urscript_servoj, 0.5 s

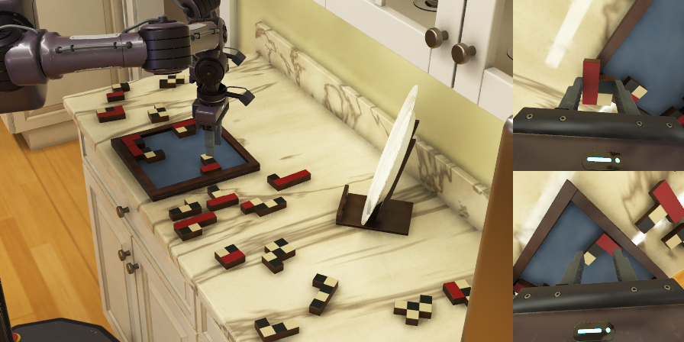R joints 97 18 -112 87 -70 7 9, 499 -65 79, 0 0 -100, -50 -87 0, 43. L joints 104 23 -125 85 -61 15 -75, 537 143 79, 0 0 -100, -73 -68 1, 46. Torso joints 851. Base. Camera 171 -1671 1096, 22 80 -55, 97 -26 0
servoj([1.6844, 0.3193, -1.9551, 1.5232, -1.2268, 0.1216, 0.1544]) # right
rq_move(155) # right
servoj([1.8164, 0.4042, -2.1895, 1.4824, -1.0676, 0.2699, -1.3160]) # left
rq_move(148) # left
set_torso([0.851])
set_base([0.000, 0.000, 0.0000])

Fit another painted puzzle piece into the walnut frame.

servoj([1.6572, 0.3011, -1.9676, 1.2492, -1.2386, 0.1903, 0.8629]) # right
servoj([1.8110, 0.2847, -2.2344, 1.5041, -0.9881, 0.2684, -1.6980]) # left
rq_move(172) # left
set_torso([0.853])
